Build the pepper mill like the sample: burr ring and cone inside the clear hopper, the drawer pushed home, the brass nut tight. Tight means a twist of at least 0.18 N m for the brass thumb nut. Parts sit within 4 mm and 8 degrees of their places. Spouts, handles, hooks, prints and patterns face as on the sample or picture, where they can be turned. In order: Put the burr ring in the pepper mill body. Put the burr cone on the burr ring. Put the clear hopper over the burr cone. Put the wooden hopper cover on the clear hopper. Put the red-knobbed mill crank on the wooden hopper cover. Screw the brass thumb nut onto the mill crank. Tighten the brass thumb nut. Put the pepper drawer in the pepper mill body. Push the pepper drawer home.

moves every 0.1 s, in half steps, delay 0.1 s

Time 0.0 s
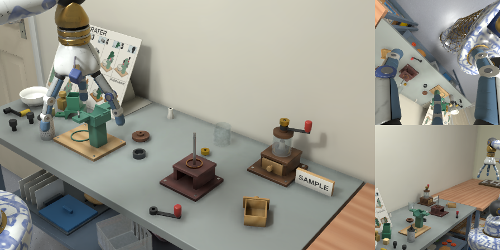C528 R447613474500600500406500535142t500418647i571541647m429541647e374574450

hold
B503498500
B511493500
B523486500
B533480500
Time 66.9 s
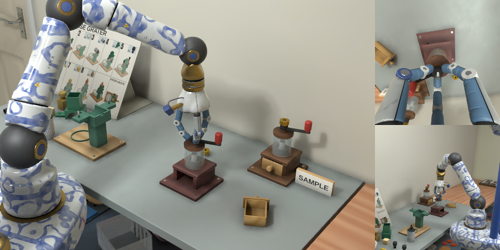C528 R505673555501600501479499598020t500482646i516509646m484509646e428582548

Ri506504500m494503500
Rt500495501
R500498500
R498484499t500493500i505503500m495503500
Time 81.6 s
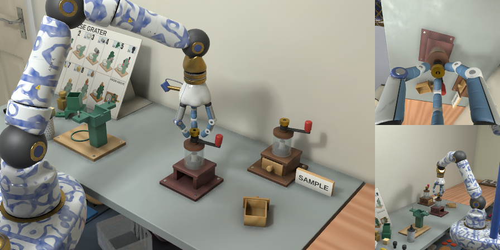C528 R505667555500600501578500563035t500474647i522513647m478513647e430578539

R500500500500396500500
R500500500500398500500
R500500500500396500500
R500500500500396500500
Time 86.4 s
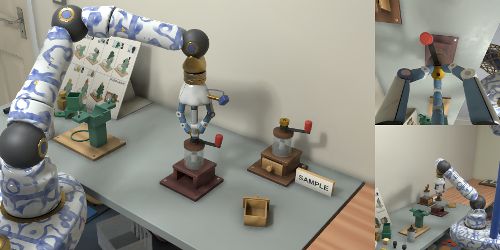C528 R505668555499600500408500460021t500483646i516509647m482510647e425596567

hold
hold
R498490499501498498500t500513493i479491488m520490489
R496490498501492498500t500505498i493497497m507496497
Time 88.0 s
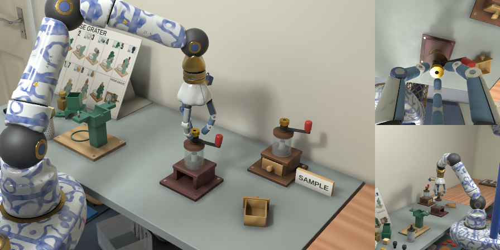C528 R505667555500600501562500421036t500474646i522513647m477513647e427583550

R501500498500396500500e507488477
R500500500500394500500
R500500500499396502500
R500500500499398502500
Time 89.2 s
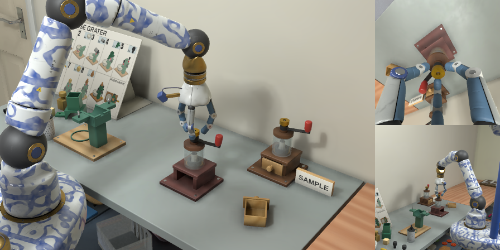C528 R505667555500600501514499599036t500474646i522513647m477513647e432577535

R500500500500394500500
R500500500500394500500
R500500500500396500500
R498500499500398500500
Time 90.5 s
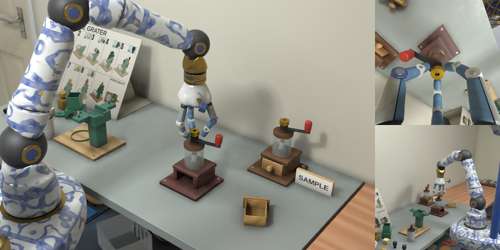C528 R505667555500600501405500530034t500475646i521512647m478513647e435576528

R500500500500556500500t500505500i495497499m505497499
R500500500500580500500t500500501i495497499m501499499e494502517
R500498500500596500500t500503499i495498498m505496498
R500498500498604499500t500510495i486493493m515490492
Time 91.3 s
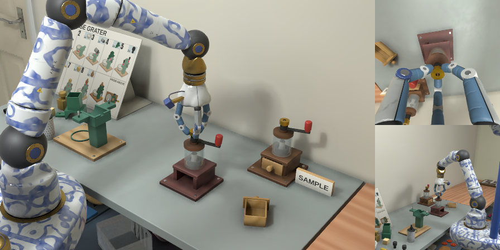C528 R505667555500600501489499599021t500482646i516508646m484511647e432577533

R503496499500604500500m523484485
R503496499500604500500
R503496499498604499500
R502496496498606499500i474491484m522483485e491508527
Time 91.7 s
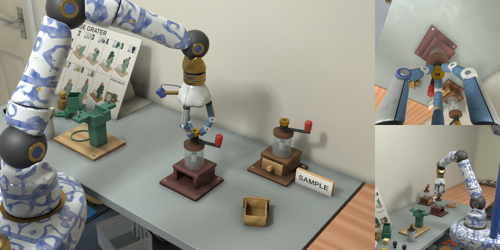C528 R505668555500600501562499578021t500482646i517507646m484511646e431578537

R502496496500606500500
R502494496501606498500
R502494496501604498500
R502494496500606500500
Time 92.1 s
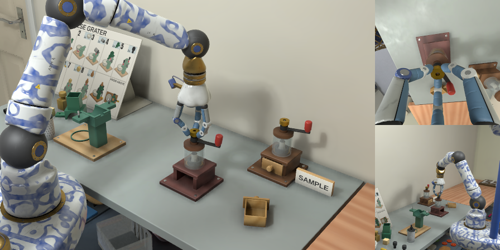C528 R505668555500600501599500512021t500482646i517507646m484511646e429579542

R502494496500606500500
R502494496498604499500i474492484m522484485
R500494496499604497500e490514533
R500492496501604498500
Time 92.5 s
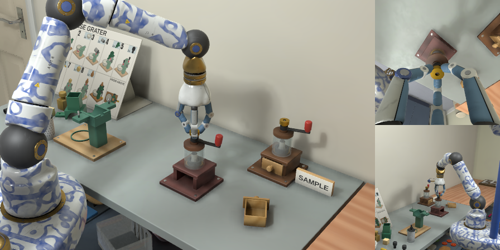C528 R505668555499600501585501447021t500481646i516507646m484510646e428582548

R500492496501604498500
R500492496501604498500
R499492497501604498500i474493485
R499492497500606500500e494528539
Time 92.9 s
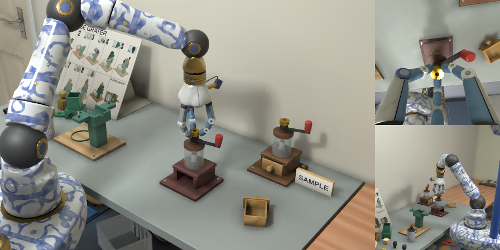C528 R505668555500600501514501401021t500481646i516507646m483510646e426585554

R499492497500606500500e496532540
R499492497501604498500e493530537
R498490499501602498500
R500490500501588498500
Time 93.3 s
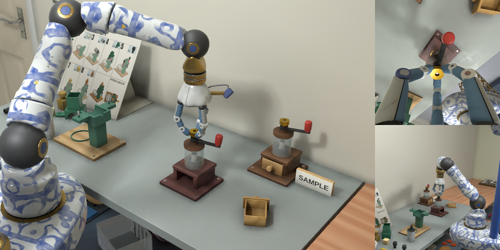C528 R505669555500600501440500420021t500481646i515508646m482509647e425592563

R500492500501570498500
R498492499500540500500
R499490502500514500500i476490485
hold
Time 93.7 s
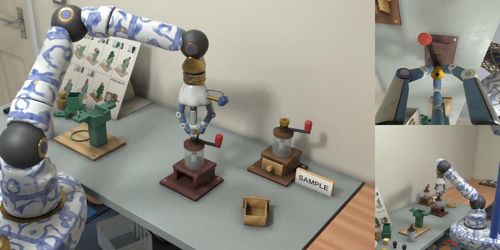C528 R505669555500600501408500460021t500482646i515509646m482509647e425596567

Rm525485484
Rt500513494i481492490m520488489
R497490501500496500500t500504498i493497497m507496497
R497490501500490500500t500499500i500501500m499500500
R497492501500468500500t500499500i501501500m499500500
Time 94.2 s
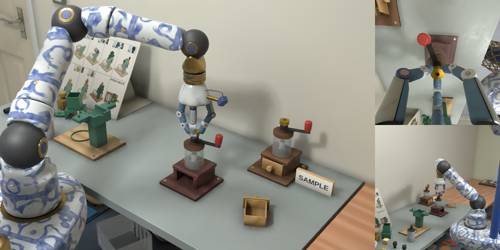C528 R505668555500600500408500461022t500481646i516509647m482510647e425596567

R497496501500444500500t500499499i501501499m499501499
R500498500499420502500t500499499i501501499m498501499
R500500500497404501500t500496500i504502499m496502500
R500500500500398500500i505502499m497502500e502474470
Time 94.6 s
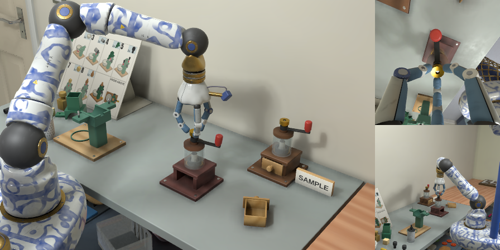C528 R505667555500600501430500429027t500479646i518511647m480511647e425592563

R498500499500396500500i504502500
R499502497499396502500i502501501m500501500
R501500498499394502500
R500500500500396500500t500499500
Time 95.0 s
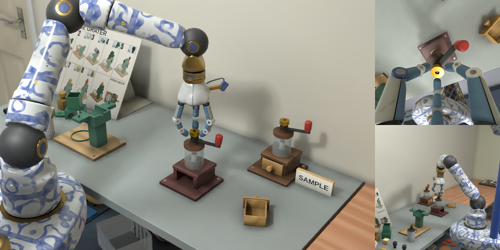C528 R505668555500600501499501400035t500475646i522513646m477513647e426586556

R500500500500396500500
R500500500500396500500
R500500500500396500500e506488474
R498500499499396502500
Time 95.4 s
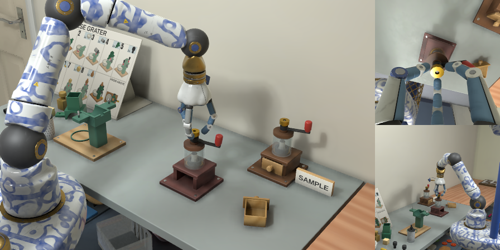C528 R505667555500600501570501429035t500474646i522513647m478513647e427582548

R499500502499396502500
R500500500500396500500
R501500498500396500500
R500500500500396500500
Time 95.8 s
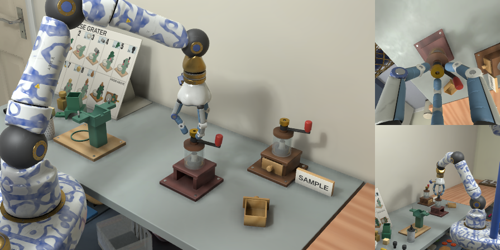C528 R505667555500600501600500498035t500474646i522513647m478513647e429579543

R500500500499396502500
R498500499499394502500
R500500500500396500500e505496485
R500500500502398501500
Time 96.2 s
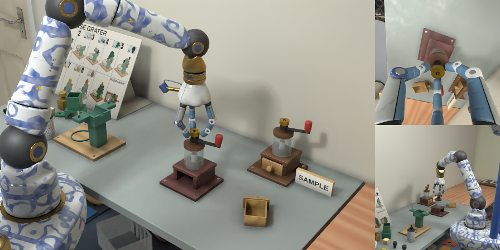C528 R505667555500600500572500569035t500474646i522513647m478513647e431578537

R500500500500394500500
R501500498500394500500
R500500500500396500500
R499500502500396500500
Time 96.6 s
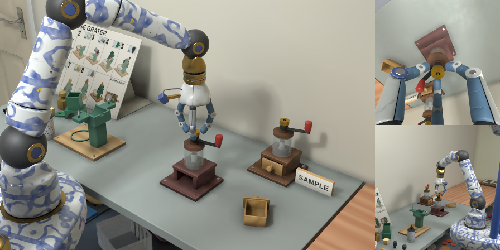C528 R505667555500600500503500600035t500474646i522513647m478513647e432577534

R498500499500394500500
R498500499502396501500
R500500500502400501500
R502500501500412500500e504500497
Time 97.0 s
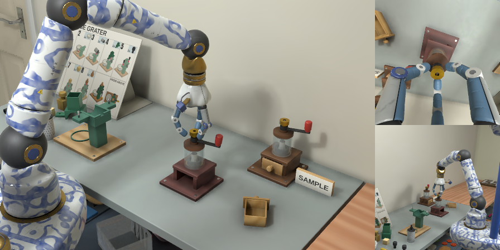C528 R505667555500600501432499573035t500474646i522513647m478513647e434576530

R500500500500430500500
R499500502500460500500
hold
R500500500
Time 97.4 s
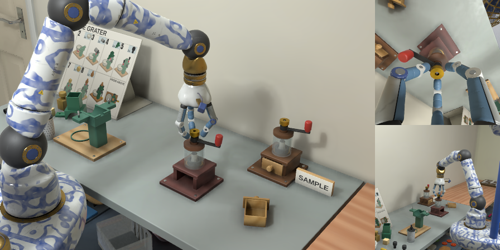C528 R505667555500600501405500530035t500474646i522513647m478513647e434576529

R500500500500500500500
hold
Rt500502501i497498500m503498500
R498500499500502500500t500504501i495497500m505497500
R498500499500510500500t500505500i495497500
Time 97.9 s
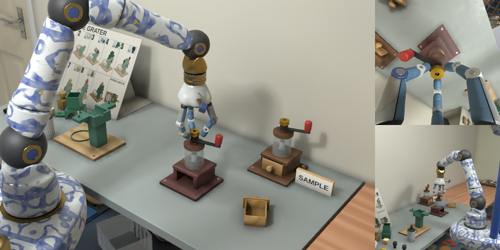C528 R505667555500600501404500529033t500475647i521512647m479512647e434576529

R500498500500532500500t500506500i495497500m505497500
R502498501500556500500t500501500i495497500m505497500
R500500500500580500500t500502499i499499499m501499499
R500500500498596499500t500508496i489494494m510493494
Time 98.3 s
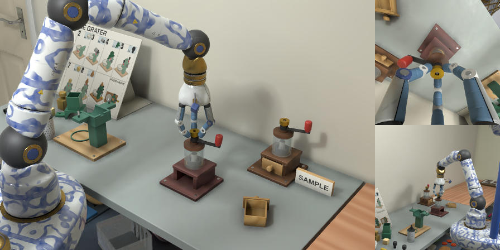C528 R505667555500600501417499556025t500479647i517510648m483511648e434576530

R501500498498604499500t500516493i481489489m518489489
R501498498500606500500t500520490i475486484m525485484
R501498498500606500500
R500498500500606500500i476487485m524484484
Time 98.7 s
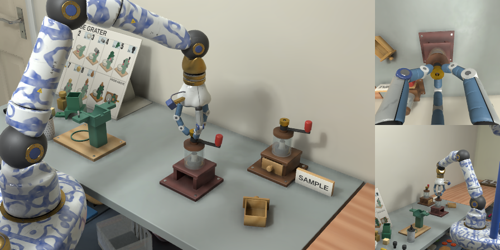C528 R505668555500600501480499598021t500482646i516508646m484511646e433577533

R500496500500604500500t500517491
R501496498500606500500i475488484m523483484
R501496498500606500500
R501496498500606500500e492506525
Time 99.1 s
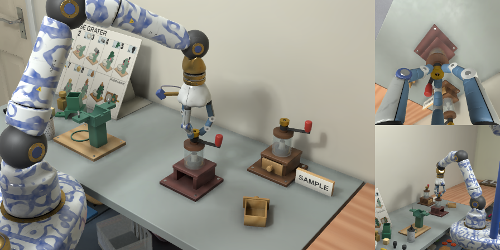C528 R504668555500600501554500584021t500482646i516508646m484511646e431577536

R502496496500606500500
R502496496498604499500
R502496496498604499500i475489484
R502494496500606500500
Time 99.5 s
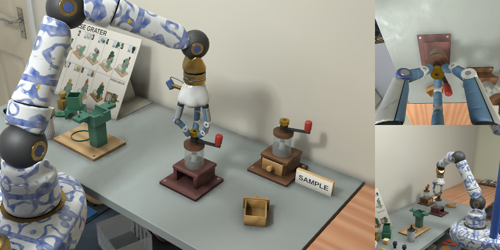C528 R505668556500600501595500531021t500482646i516508646m484511646e430579541

R500494496501606498500
R500494496499606497500
R499494497500606500500
R499494497500604500500e490516533
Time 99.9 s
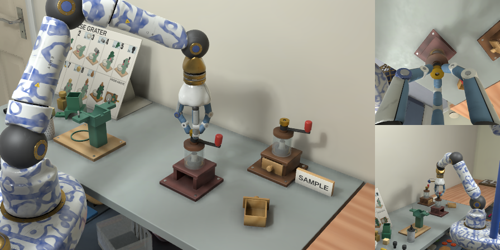C528 R505668556500600500589500454021t500481646i516508646m484510646e428581546

R499492497501604498500i474490484
R499492497501604498500
R497492496501606498500
R498492499500604500500
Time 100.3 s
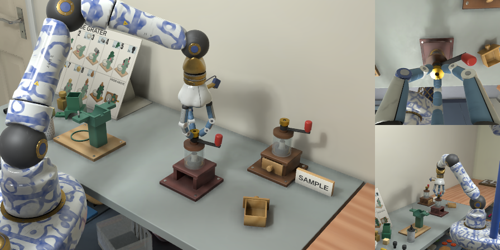C528 R505668555500600501521501402021t500481646i515509646m483510646e427584553

R498492499500602500500e492526538
R498492499501606498500e491530540
R497492501501604498500
R497490501501602498500
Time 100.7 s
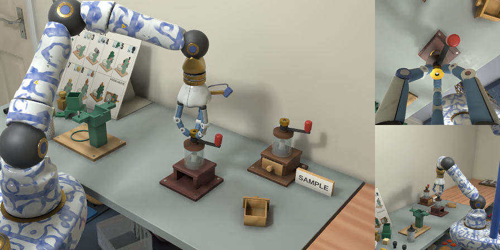C528 R505669555500600501447501415021t500482646i515509646m483510646e425590561

R499492502500590500500
R499492502500572500500
R499490502500540500500
hold
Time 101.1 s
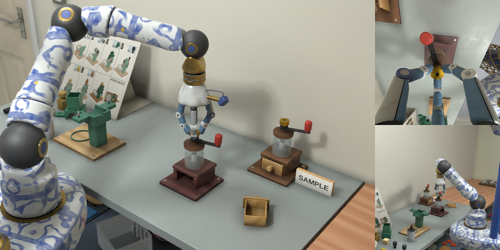C528 R505669555500600500408500460021t500482646i515509646m483510647e425595567

hold
Rt500513494i481492489m519487489
R501490503501490498500t500505498i493497497m507496497
R501490503500468500500t500499500i501500500m499500500
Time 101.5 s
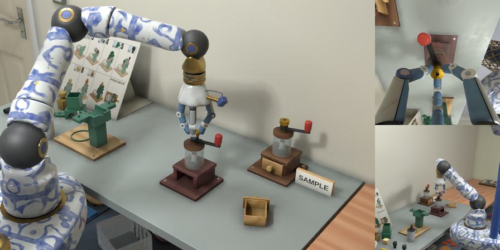C528 R505669555500600500408500462022t500481646i515510647m483510647e425596567

R499492502500442500500t500499500i501500500m499500500
R499496502500418500500t500498499i501500499m499500499e501476476
R498500499499402502500t500498499i501500499m499501499
R500500500499396502500t500495500i504502499m496503499
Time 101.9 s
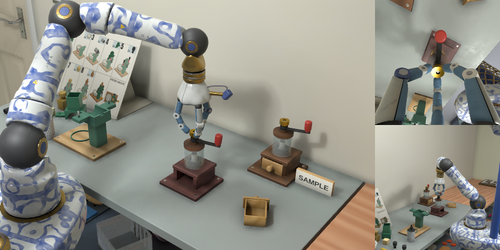C528 R505668555500600501436500423026t500479646i518511647m481511647e425592564

R500500500499396502500t500496501i505502500
R498500499500396500500m498501500
R500500500500396500500i502501500
R501500498500394500500e506482470
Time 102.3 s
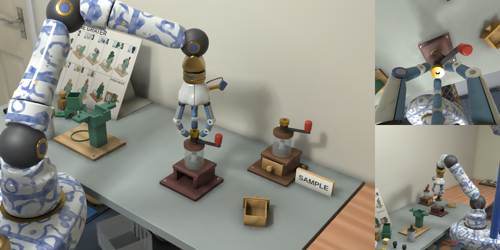C528 R505668555500600501509501400035t500475647i522513647m478513646e426586556

R500500500499396502500
R500500500499396502500
R500500500500396500500
R500500500500396500500
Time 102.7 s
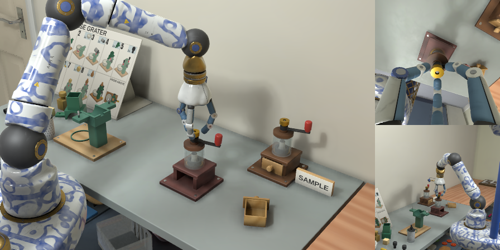C528 R505668555499600500570501428035t500475647i523513646m478513646e428582549

R500500500500396500500
R500500500500396500500
R500500500499396502500
R498500499499396502500e508494484
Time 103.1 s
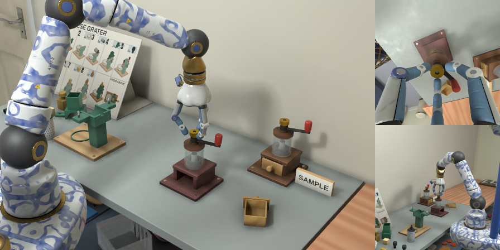C528 R505668555500600501600500507035t500475647i523513646m478513646e429579542

R500500500499394502500
R500500500500396500500
R500500500502394501500
R498500499502396501500
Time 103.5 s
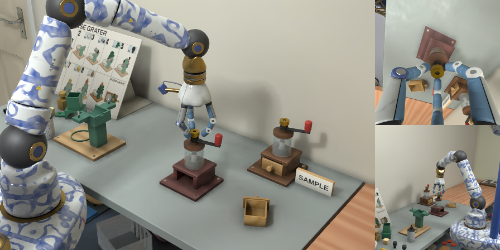C528 R505667555500600500565500576035t500475647i523513646m478513646e431578538

R500500500500396500500
R500500500500394500500
R500500500500396500500
R500500500500396500500
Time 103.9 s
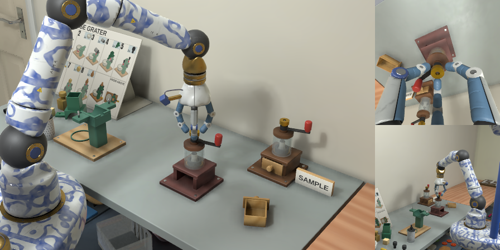C528 R505667555500600501493499600035t500475647i523513646m478513646e432577534

R500500500500396500500e504500491
R500500500500394500500
R500500500500398500500
R500500500500410500500
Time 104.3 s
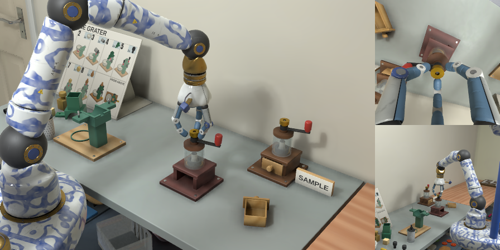C528 R505668555500600500425500566035t500475647i523513646m478513646e434577531

R500500500500430500500
R498500499500460500500
hold
R500500500500498500500
